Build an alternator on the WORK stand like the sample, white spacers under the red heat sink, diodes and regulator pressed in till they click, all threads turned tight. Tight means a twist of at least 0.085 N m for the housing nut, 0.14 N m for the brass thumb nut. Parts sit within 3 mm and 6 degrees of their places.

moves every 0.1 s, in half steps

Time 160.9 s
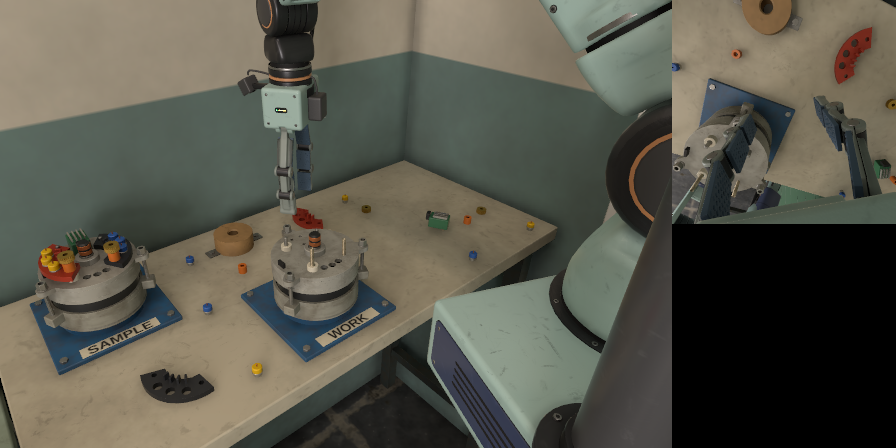C531 R484594435501600499518501598084e522468375

R508554601500424500540e502564584
R509560600501424503527e508570585
R508562597501424503500
R507562591502428501500
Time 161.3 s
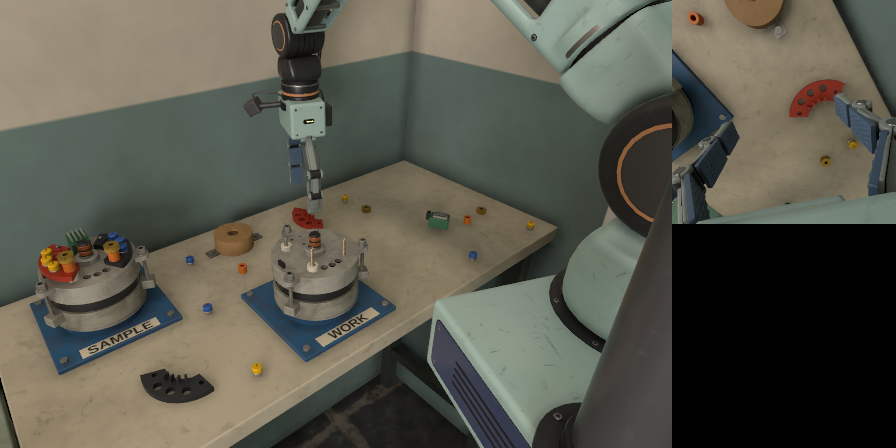C531 R486607456501600498463502593118e523484393

R504560580502436501500
R502548553503458502500
R500536523503482502500
R497518505
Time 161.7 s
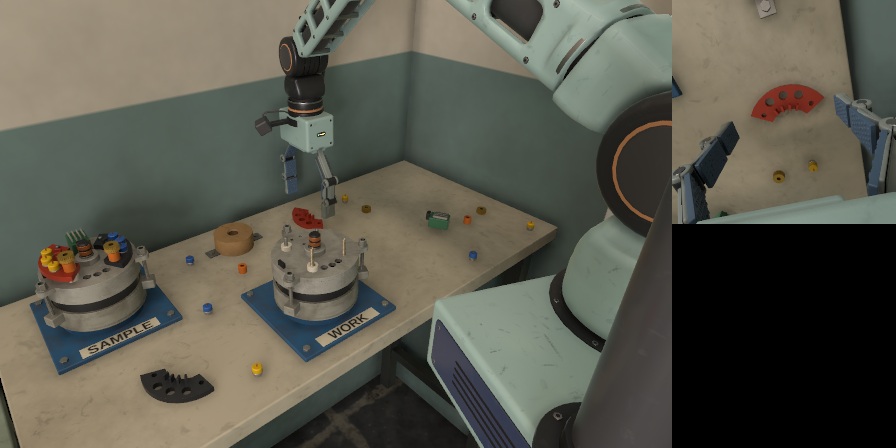C531 R486617465500600498440501580118e525497403

hold
R500500500
hold
R498502499
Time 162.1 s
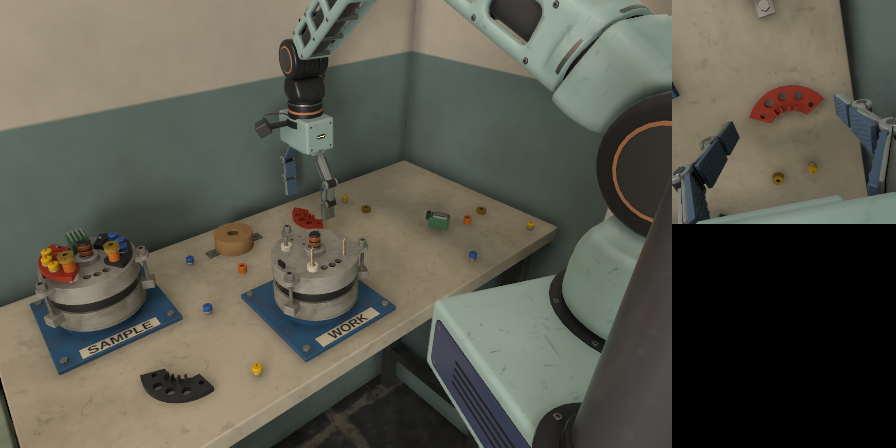C531 R486617466500600499441501580118e525497403

R496514500
R494528501500498500500
R496536502
R498532499
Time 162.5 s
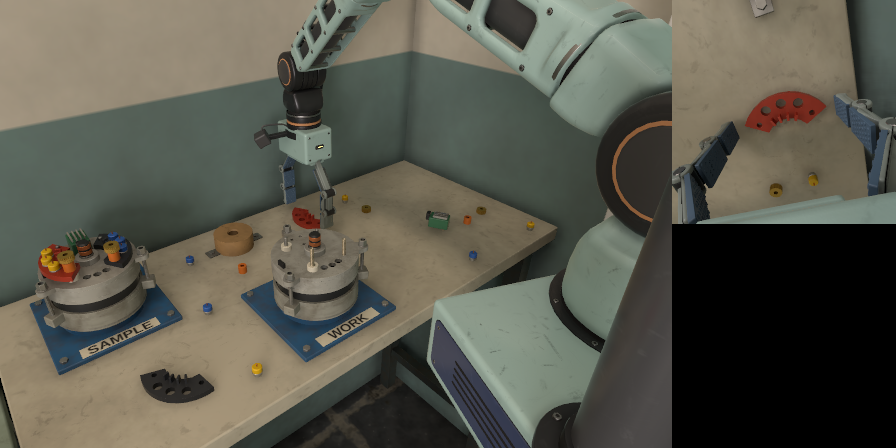C531 R485623466500600499440501580118e524501405

R500518500
hold
hold
R500500500500500500460
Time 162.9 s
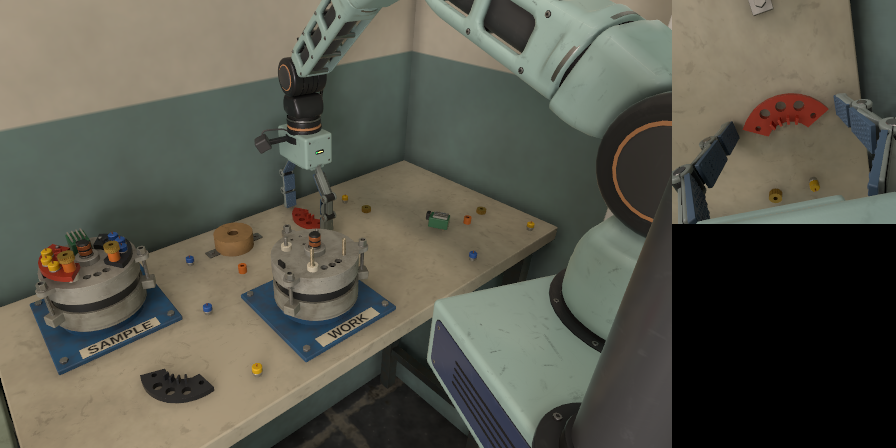C531 R485624466500600499440501580118e524502405

R500500500500500500460
R500500500500500500460
R500500500500500500460
R500500500500500500490
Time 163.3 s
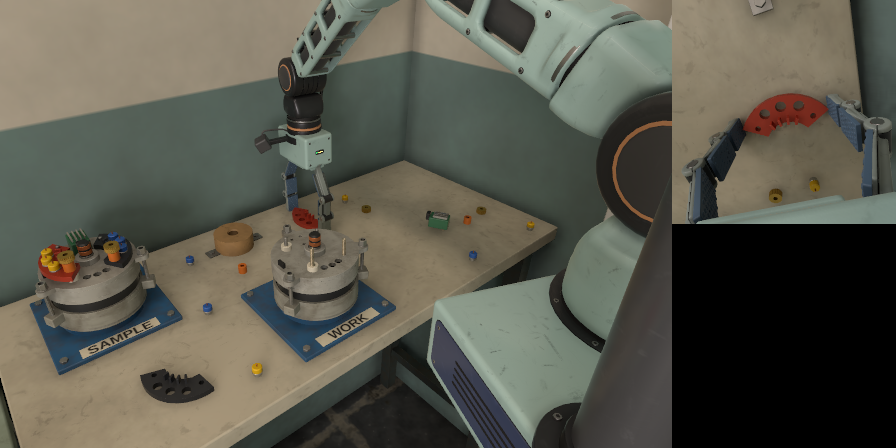C531 R485624466500600499440501580103e524503405

R500500500500500500490
R500500500500500500490
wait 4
R498488499
R499474494
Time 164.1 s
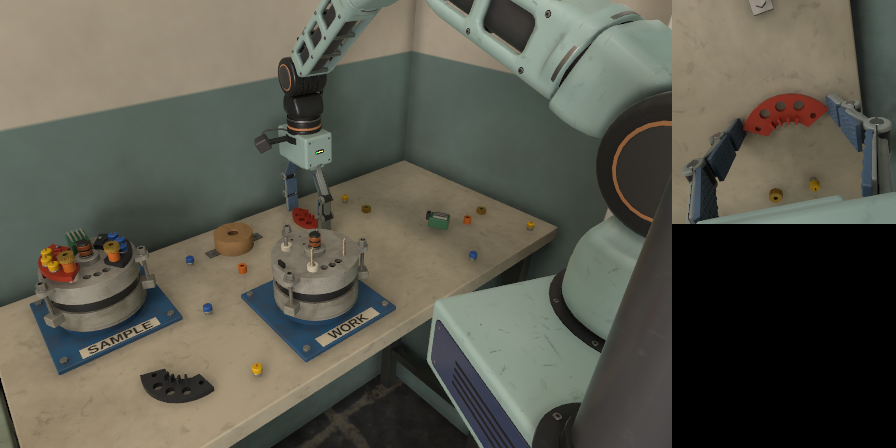C531 R485624466500600499440501580103e524502405

R500456477
R501446453
R499438429
R500434413498498499500
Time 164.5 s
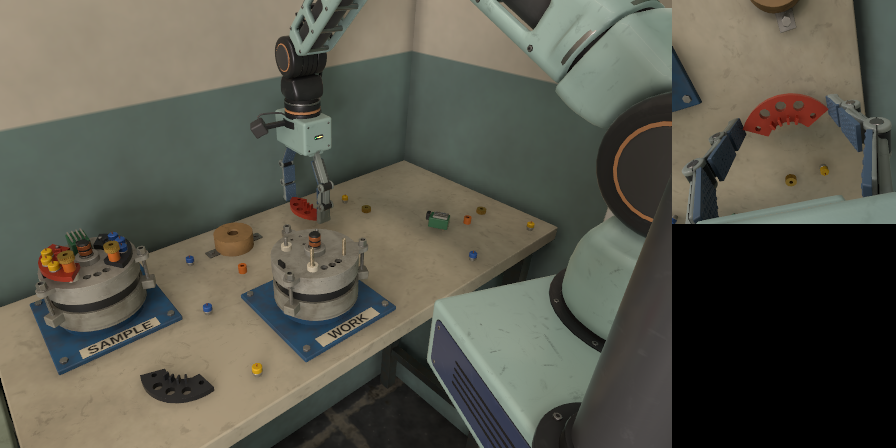C531 R485613456500600500440500580103e525488398

R502432407
R500432406
R501434404e510426426
R499438403498498499500
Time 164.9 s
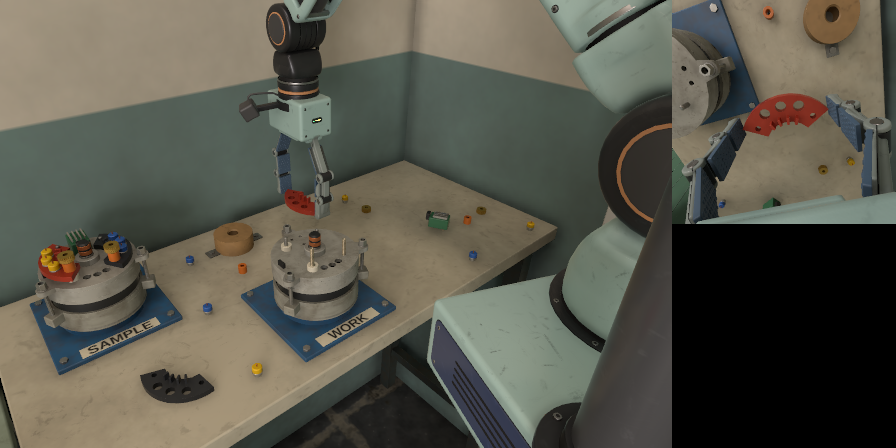C531 R485598436500600500439500579103e528470383

R499444400
R501452397
R501466392497498498500
R500478390
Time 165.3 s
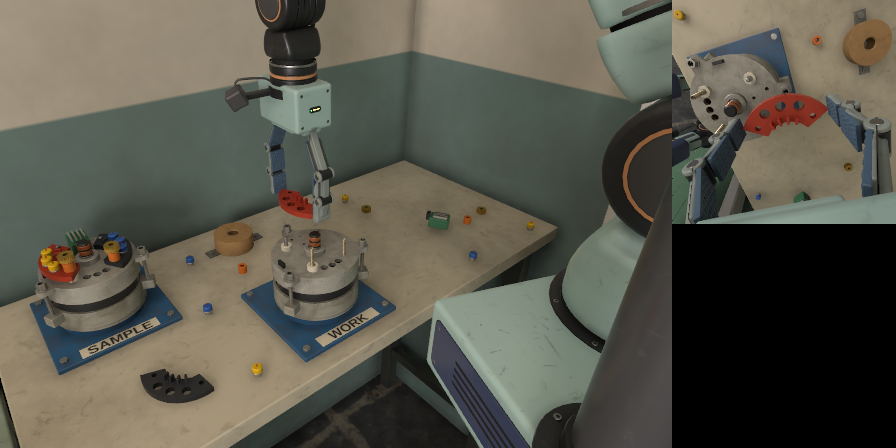C531 R486587414500600500438500578103e533458368

R499488400
R498494416
R499506448498498499500
R499518478
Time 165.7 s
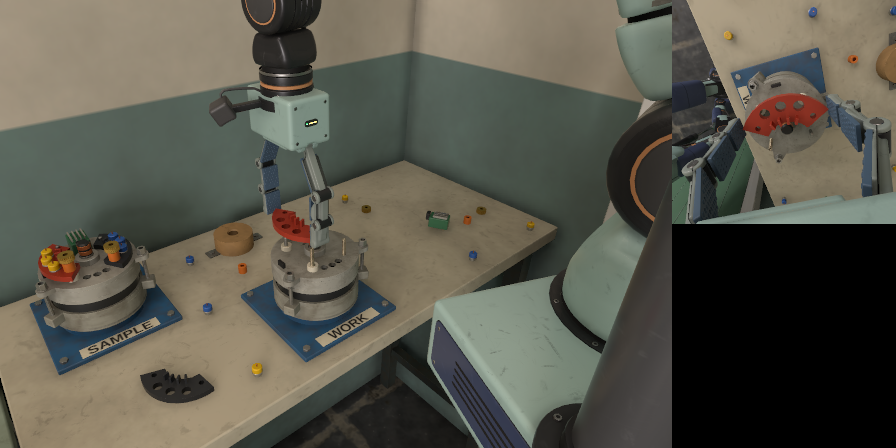C531 R486586396501600500437501578103e536453359

R499516494
hold
hold
R500504500
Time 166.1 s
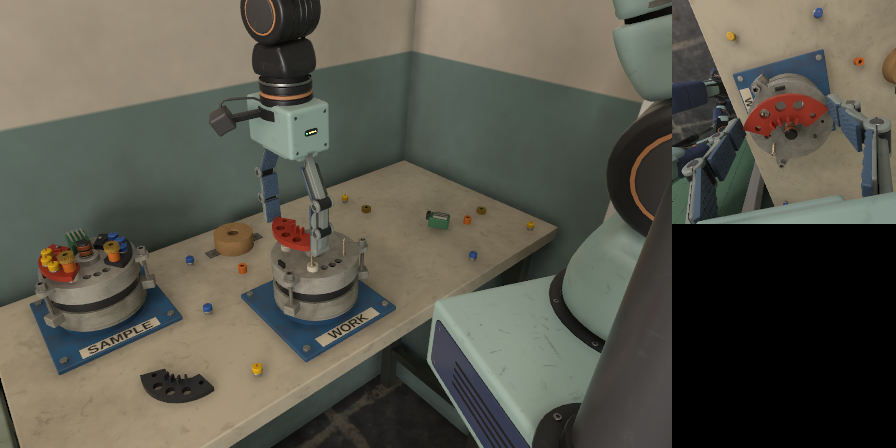C531 R486588396501600499437501578103e535454360

R500510500
R500512500501502498500
R502510501
R500506500
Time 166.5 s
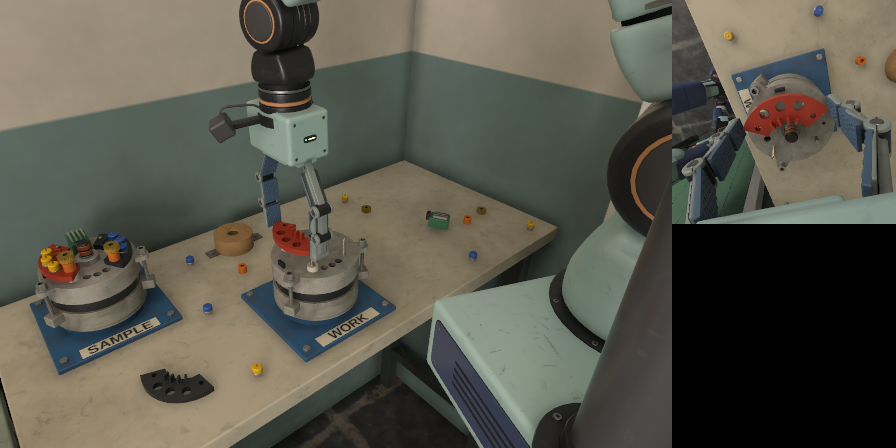C531 R486590396502600500438501578103e533455361

hold
R500500500
hold
R500502500
R500512500
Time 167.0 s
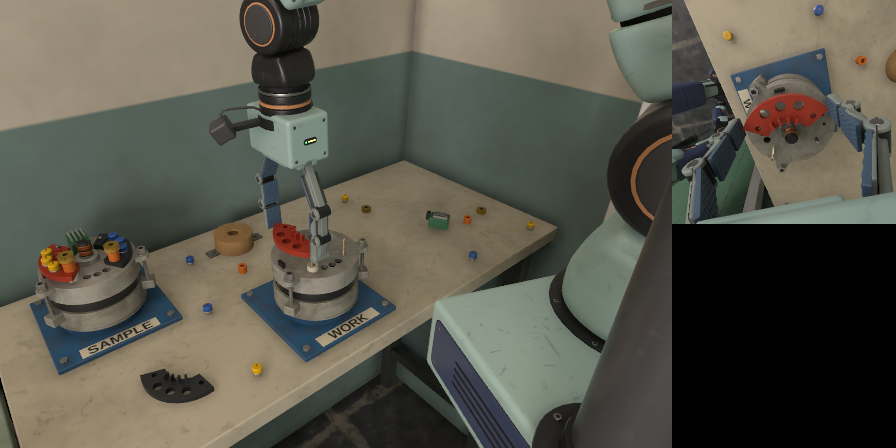C531 R486591396502600500438501578103e533455361

R500524500
R500528500
R500524500
R500514500
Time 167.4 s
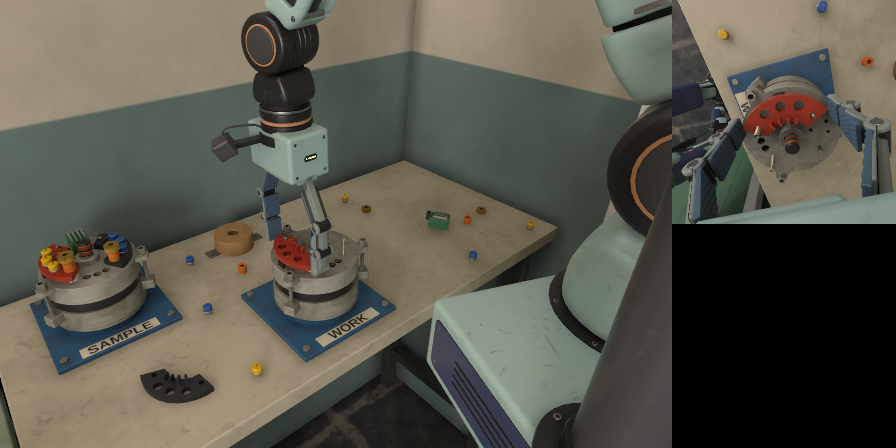C531 R486597395502600500438501578103e530457363

R500504500
hold
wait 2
R500500500500500500510
R500500500500500500508
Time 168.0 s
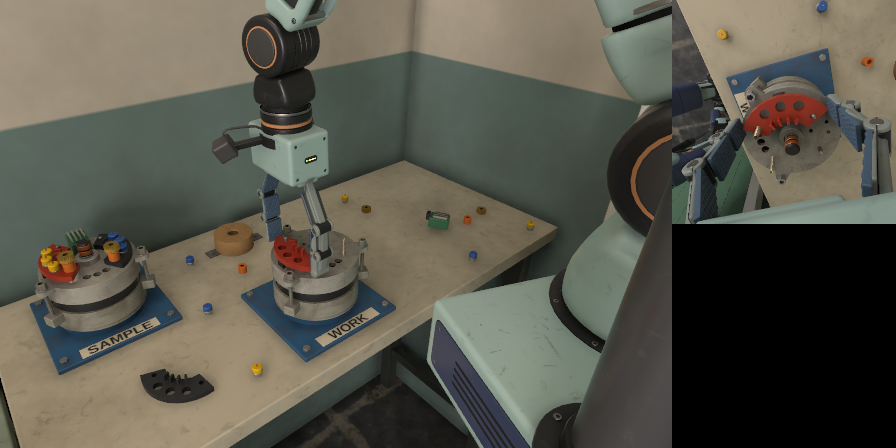C531 R486597395502600500438501578104e530457363

hold
hold
hold
hold
R500484500
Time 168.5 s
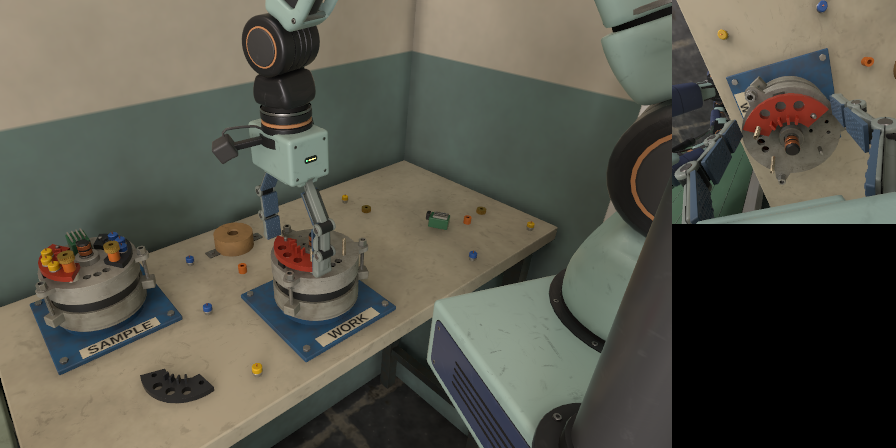C531 R486596395502600500438501578111e530457363

R495468497500504500507
R478470479502530501500
R461482461500560500500
R448494451500578500500e467504458
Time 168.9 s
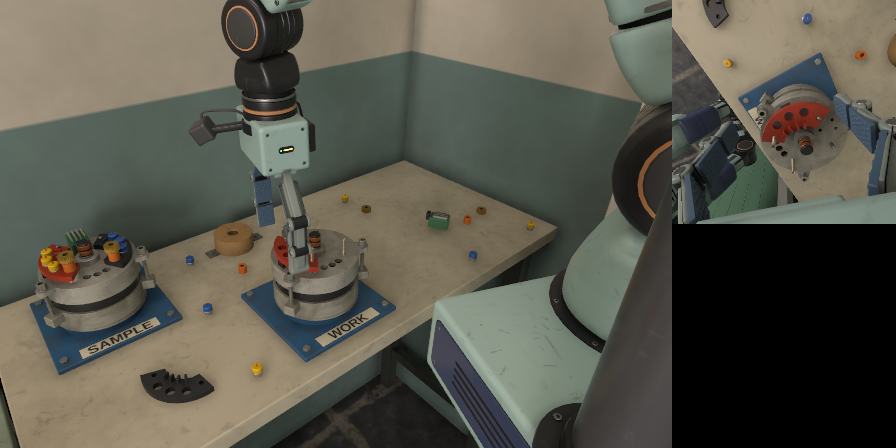C531 R480591390501600500463501593118e530455358

R446504450500584500500e458508457
R445510449502588501500
R445514452502588501500
R449522454502586501500
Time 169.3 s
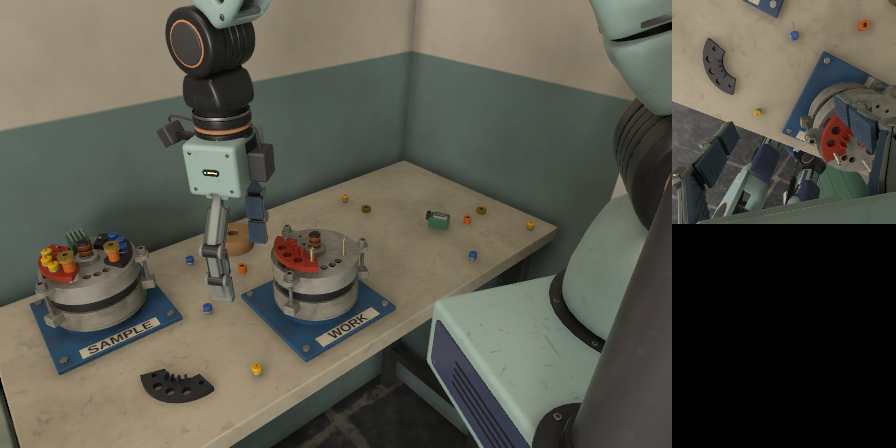C531 R468593379502600500527499596118e521458349

R453532454499588502500
R454542457501588503500
R458548462502588501500
R461550461500586500500
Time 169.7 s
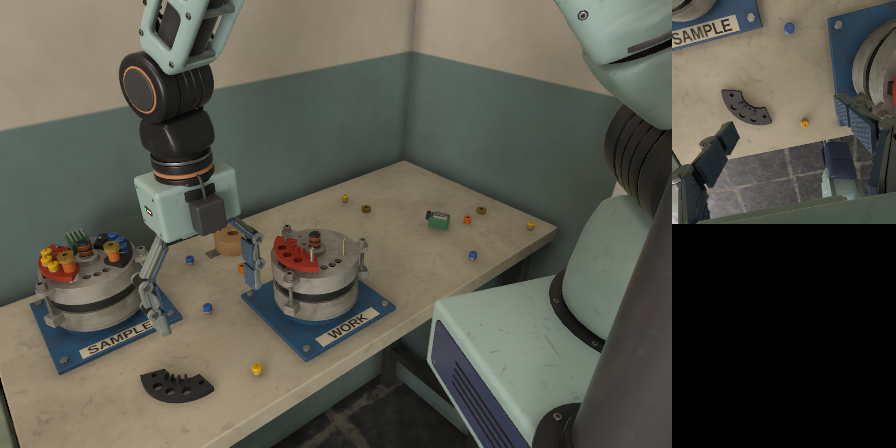C531 R459603370502600500581498559118e510465342

R459550463501588503500e449544457
R461550464501586503500e452546452
R461550461501586503500
R467540470501570503500
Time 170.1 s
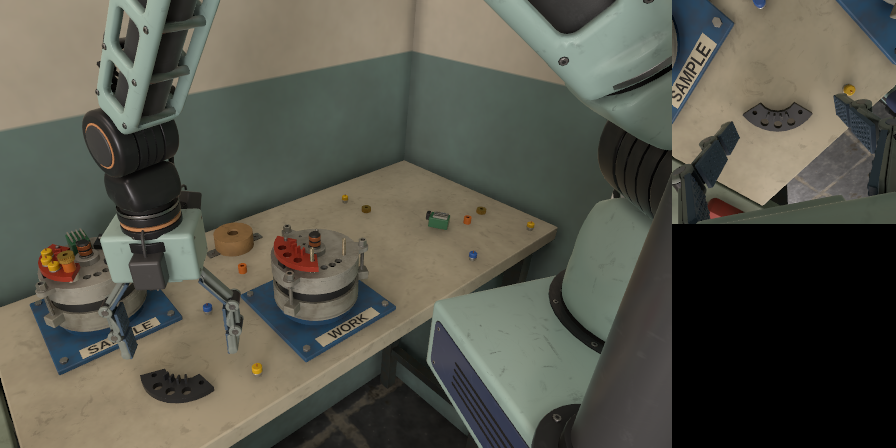C531 R451614362501600500600499499118e499475332

R478528479499550502500
R487514490499526502500
hold
R500500500
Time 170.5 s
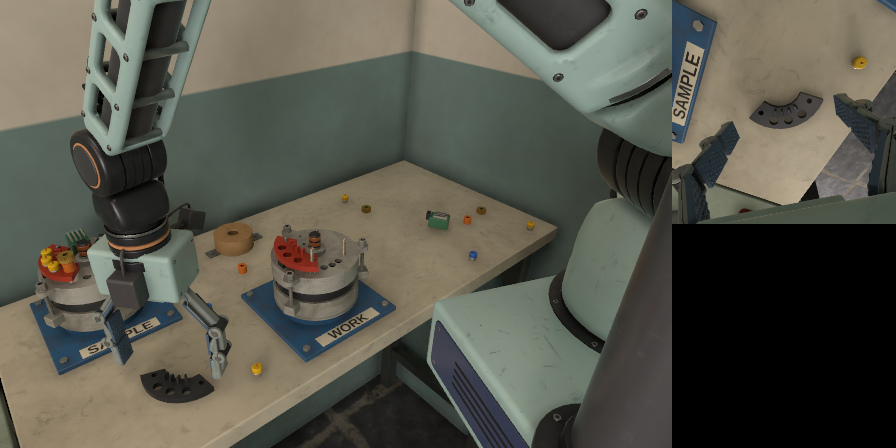C531 R449617360501600500598499482118e496479328

hold
R500500500500500500500
hold
R501508498
R500522496
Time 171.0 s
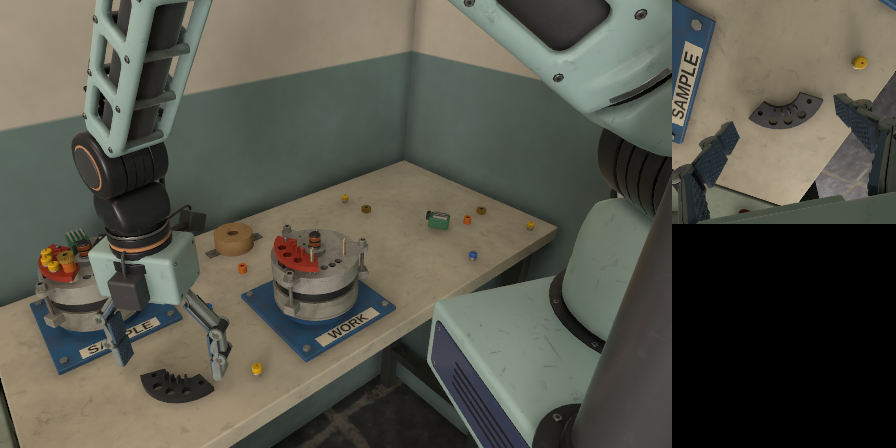C531 R449618360501600500598499482118e496479329

R501532494500502500500
R500534496
R500526500
hold
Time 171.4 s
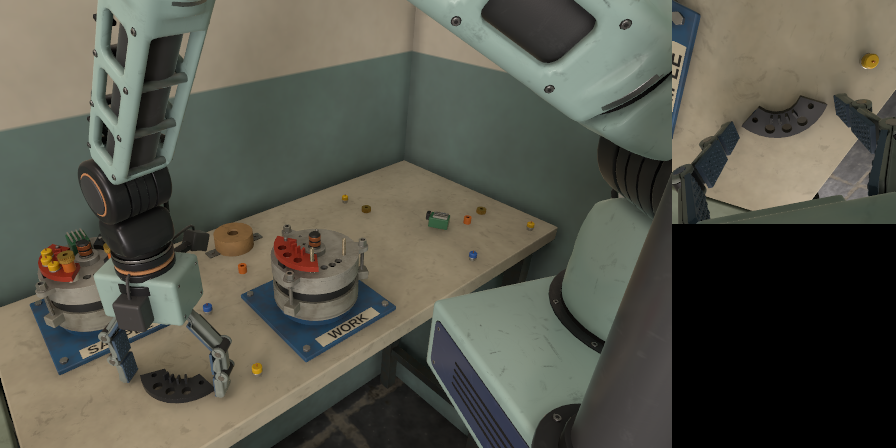C531 R449624359501600500598499481118e493483329

R500502500500500500500
hold
R500500500500500500460
R500500500500500500460
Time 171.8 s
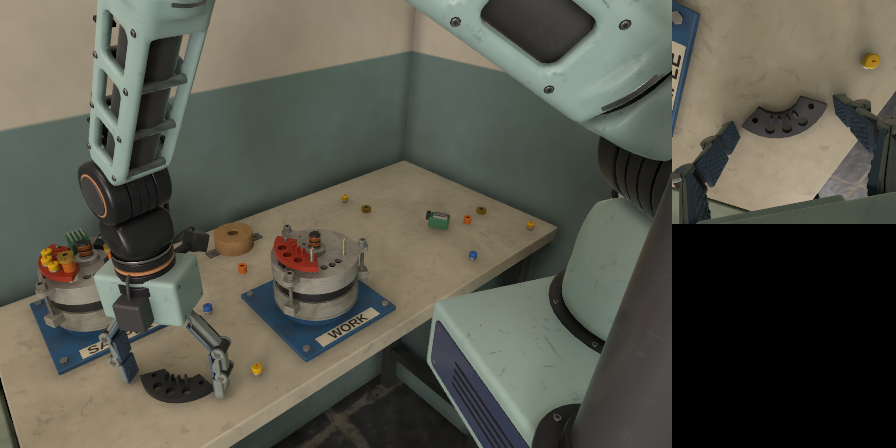C531 R449624359501600500598499481112e493483329

R500500500500500500460
R500500500500500500460
R500500500500500500490
R500500500500500500490
